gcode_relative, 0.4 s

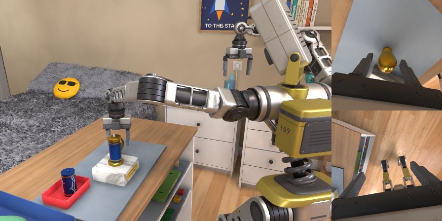R 402 29 326, 0 0 -100, 0 -100 0, 110. L 271 616 77, 0 1 -100, -17 -98 0, 66. Base. Camera -721 622 568, 92 -20 -34, -21 -98 0

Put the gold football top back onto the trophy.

T2 G91 G1 X0.4 Y-0.3 Z-19.8 A-0.1 B0.0 C0.5 S65.7
